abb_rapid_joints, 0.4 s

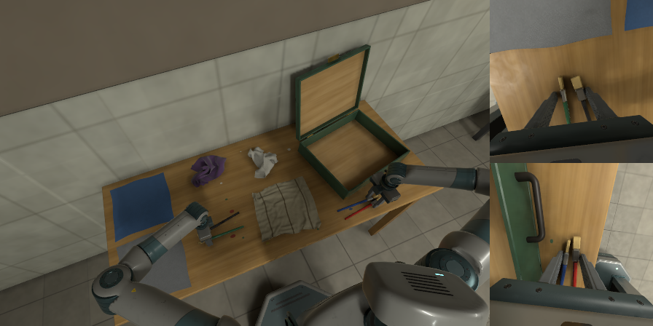R joints 83 80 -114 119 72 -64 -46, 413 -476 14, 0 0 -100, -100 1 0, 43. L joints 81 51 -107 107 77 -69 -31, 547 303 15, -1 0 -100, 100 0 -1, 71. Torso joints 743. Base. Camera 139 231 1168, 52 -16 -84, -36 -93 -4
T_ROB_R: MoveAbsJ [82.9,80.1,-114.1,119.0,72.3,-63.5,-46.3], vmax, fine, tool0;
T_ROB_R: g_MoveTo 43.3;
T_ROB_L: MoveAbsJ [81.0,51.2,-106.9,107.0,76.9,-69.2,-31.1], vmax, fine, tool0;
T_ROB_L: g_MoveTo 71.4;
Set_torso [743.2];
Set_base [0.0,0.0,0.0];

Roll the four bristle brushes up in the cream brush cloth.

T_ROB_R: MoveAbsJ [82.8,79.4,-113.9,118.5,72.6,-63.6,-46.1], vmax, fine, tool0;
T_ROB_R: g_MoveTo 38.3;
T_ROB_L: MoveAbsJ [80.8,51.8,-107.0,108.1,76.4,-69.3,-30.5], vmax, fine, tool0;
T_ROB_L: g_MoveTo 61.4;
Set_base [-0.1,0.0,0.0];
